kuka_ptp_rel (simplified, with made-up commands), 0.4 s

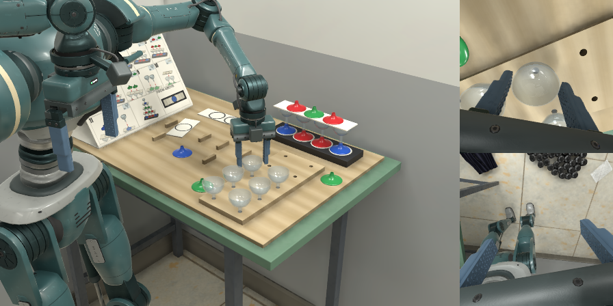R joints -11 125 36 122 -49 88 -134, 319 -267 415, 0 0 -100, 0 -100 0, 110. L joints 80 74 -109 114 -105 65 -13, 363 348 75, 0 0 -100, 83 55 0, 61. Torso joints 503. Base. Camera 804 -887 807, -33 81 -48, 93 37 -1

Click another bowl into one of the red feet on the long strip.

R: PTP_REL {A1 -0.05, A2 0.06, A3 0.02, A4 -0.05, A5 0.02, A6 -0.02, A7 -0.02}
L: PTP_REL {A1 -0.18, A2 -0.11, A3 -0.06, A4 -0.21, A5 -0.08, A6 -0.22, A7 -0.04}
L: GRIP(43.6)
